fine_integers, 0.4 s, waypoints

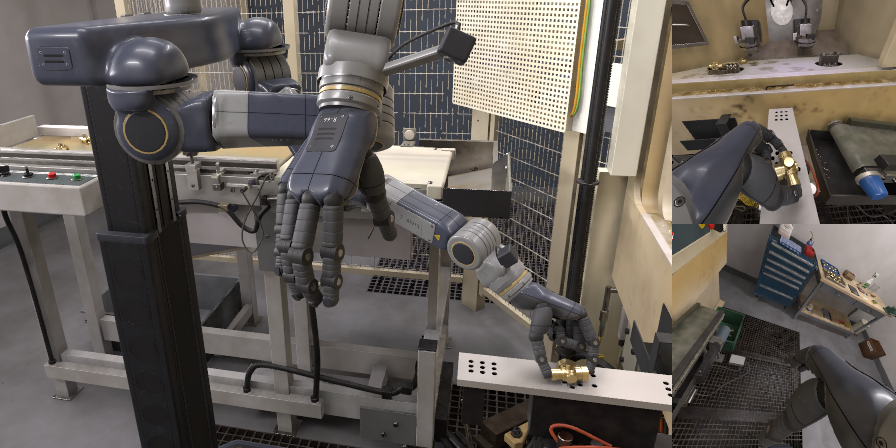R 446 -492 1237, 16 8 -98, -33 -94 -13, 96, tips 15 -12 123, 21 106 124, 4 106 125, -13 107 122, -28 104 102. L 700 -172 921, 20 -53 -82, -97 -24 -8, 33, tips 16 -13 125, 17 -76 125, 6 -46 62, -10 -43 56, -22 -42 51. Camera 556 -975 1480, -24 89 -39, 97 25 -3
44621,-49215,123678,-29802,5159,-2260,9600,1493,-1204,12306,2112,10565,12424,394,10633,12532,-1255,10668,12163,-2815,10436,10223,69983,-17171,92098,21382,-17164,7384,3264,1589,-1290,12453,1657,-7557,12545,602,-4550,6241,-998,-4276,5553,-2200,-4187,5070

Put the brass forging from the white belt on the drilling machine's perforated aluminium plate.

44535,-49223,123779,-29799,5163,-2265,9600,1492,-1201,12307,2112,10562,12425,393,10631,12533,-1256,10666,12164,-2816,10434,10224,69981,-17173,91898,21510,-16992,7479,1675,1875,-4317,11840,1904,-4631,11722,604,-4473,6324,-1009,-4298,5522,-2129,-4088,5152
